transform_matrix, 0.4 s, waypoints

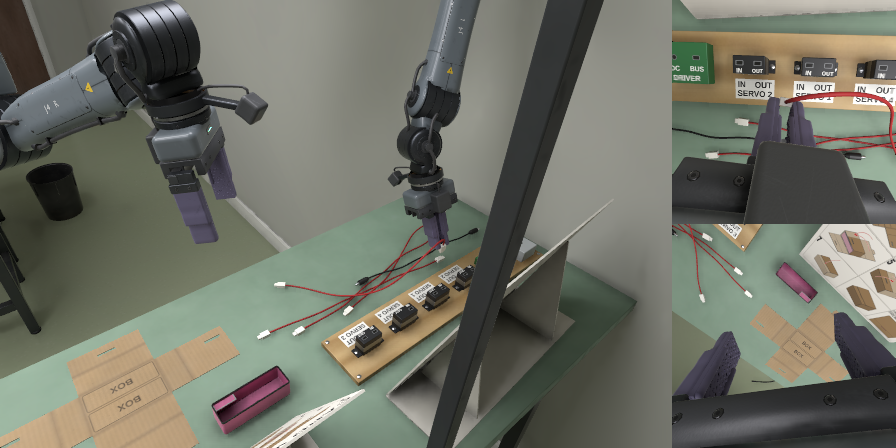R 375 78 370, 10 14 -99, 95 -32 5, 94. L 244 508 126, 31 19 -93, 22 -97 -13, 11. Base. Camera 878 81 708, -76 25 -60, 29 96 2
right matrix: 0.308 0.947 0.096 0.375 0.938 -0.319 0.137 0.078 0.160 0.048 -0.986 0.370; gripper: 0.094
left matrix: 0.924 0.221 0.312 0.244 0.166 -0.967 0.194 0.508 0.345 -0.127 -0.930 0.126; gripper: 0.011
base: 0.000 0.000 0.000

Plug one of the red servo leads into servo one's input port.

right matrix: 0.309 0.946 0.095 0.374 0.938 -0.320 0.135 0.078 0.158 0.047 -0.986 0.370
left matrix: 0.818 0.353 0.454 0.288 0.303 -0.936 0.181 0.497 0.489 -0.011 -0.872 0.093; gripper: 0.000
